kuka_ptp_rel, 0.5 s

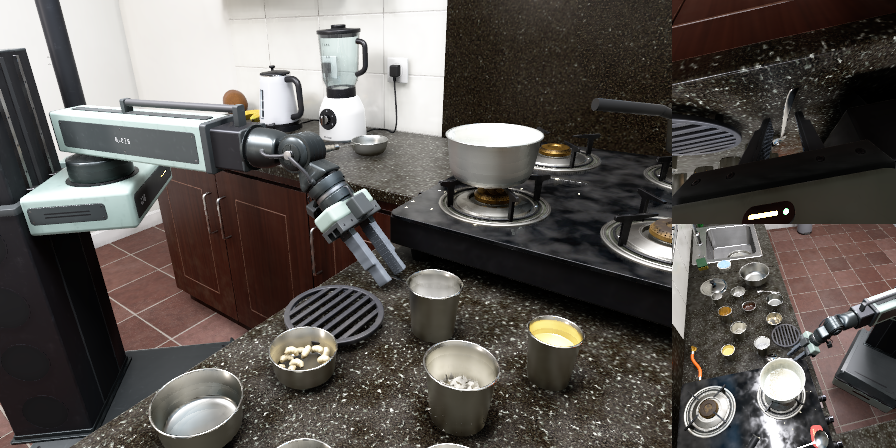R joints 34 52 -8 -47 12, 658 -435 19, 51 -47 -72, 68 74 0, 36. Torso joints 544. Camera 527 -1128 429, 6 91 -41, 100 -9 -5

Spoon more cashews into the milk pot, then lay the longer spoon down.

PTP_REL {A1 1.06, A2 -6.2, A3 -0.52, A4 -0.15, A5 0.80}
